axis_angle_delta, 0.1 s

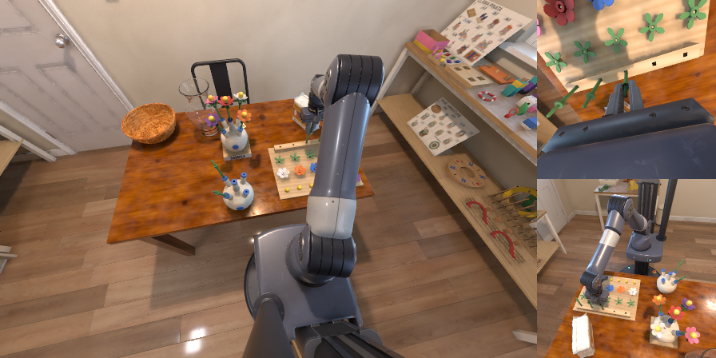R 606 -134 125, 0 0 -100, -5 100 0, 12. Base. Head -8 60. Camera 8 144 745, 50 -7 -86, -13 -99 0

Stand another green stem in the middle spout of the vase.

position: 0.0 -0.1 0.0; rotation: -0.12 0.99 0.00 0.1; gripper: 0.0
